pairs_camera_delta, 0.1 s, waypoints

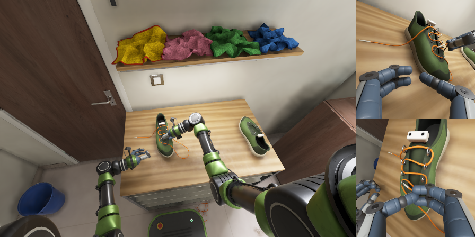R -67 116 917, -50 40 77, 78 -19 60, 0, tips 0 -3 126, 12 3 129, -12 2 128. L -193 195 893, 47 -28 84, 87 -2 -50, 13, tips 0 15 129, 12 -14 131, -12 -15 131. Base. Camera 1787, 0 -60 -80

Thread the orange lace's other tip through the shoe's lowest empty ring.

R: position x=-8 y=+5 z=+4 rotation rx=+0.0 ry=-0.2 rz=-0.2 thumb thumb_x=+0 thumb_y=+8 thumb_z=-6 index index_x=+0 index_y=-8 index_z=-5 middle middle_x=+0 middle_y=-7 middle_z=-4 | L: position x=+0 y=+0 z=+0 grip=+1 thumb thumb_x=+0 thumb_y=+1 thumb_z=+1 index index_x=+0 index_y=+0 index_z=+0 middle middle_x=+0 middle_y=+0 middle_z=-1 | base forward=+0 left=+0 turn_left=+0.0
